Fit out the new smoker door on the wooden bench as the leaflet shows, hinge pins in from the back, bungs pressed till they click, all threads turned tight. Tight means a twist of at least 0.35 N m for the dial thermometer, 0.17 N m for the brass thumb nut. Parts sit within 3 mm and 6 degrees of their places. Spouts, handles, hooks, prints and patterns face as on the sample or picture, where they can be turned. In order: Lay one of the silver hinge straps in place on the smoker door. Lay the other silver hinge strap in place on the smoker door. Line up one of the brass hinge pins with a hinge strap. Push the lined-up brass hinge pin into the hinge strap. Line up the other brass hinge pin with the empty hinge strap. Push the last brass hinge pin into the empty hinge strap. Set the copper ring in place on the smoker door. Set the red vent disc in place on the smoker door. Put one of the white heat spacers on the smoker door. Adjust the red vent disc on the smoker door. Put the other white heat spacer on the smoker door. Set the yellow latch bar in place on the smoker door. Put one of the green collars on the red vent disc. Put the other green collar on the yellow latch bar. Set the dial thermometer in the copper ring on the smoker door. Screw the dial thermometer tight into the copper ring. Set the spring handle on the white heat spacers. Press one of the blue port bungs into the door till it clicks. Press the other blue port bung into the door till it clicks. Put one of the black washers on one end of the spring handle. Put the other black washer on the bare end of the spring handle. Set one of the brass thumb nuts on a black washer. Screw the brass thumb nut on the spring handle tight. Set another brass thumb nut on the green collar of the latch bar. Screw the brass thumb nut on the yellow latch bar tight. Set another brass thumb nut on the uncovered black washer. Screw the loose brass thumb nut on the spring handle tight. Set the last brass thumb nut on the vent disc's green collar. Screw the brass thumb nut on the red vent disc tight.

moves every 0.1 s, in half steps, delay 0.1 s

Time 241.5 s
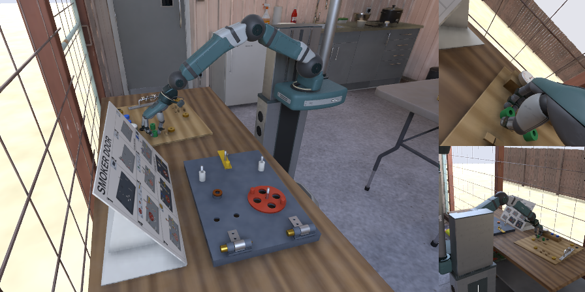C533 R433639495500600500405500469015t515532624i524561625m507563625e532542531

R504448494
R512424488500498500500
R528416474500494500500
R543420461500492500500
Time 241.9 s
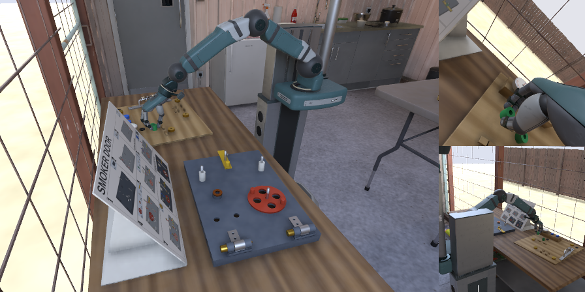C533 R435626493500600500405500468015t515532624i524561625m507563625e538534531

R559448443500488500500
R571480429500484498500
R577496423500484498500
R579498421500482500500
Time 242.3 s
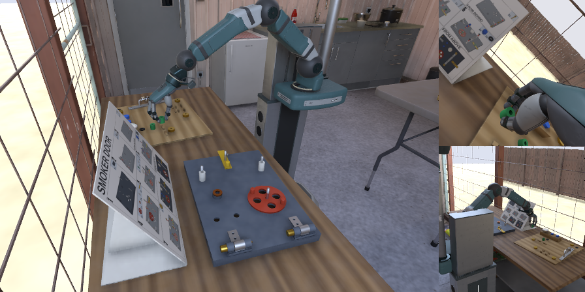C533 R446617482500600500408500460015t515532624i524561625m507563625e545527528

R579498421500482500500
R579500421500482498500t502511497
R579500421500482498500
R579498421500482500500
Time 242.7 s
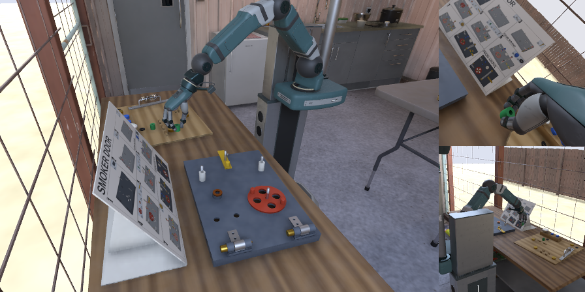C533 R464617465500600500414500448015t515532624i524561625m507563625e553522523

R581500421500482500500
R581500419500480500500
R579500419500480500500
R581500421500482498500
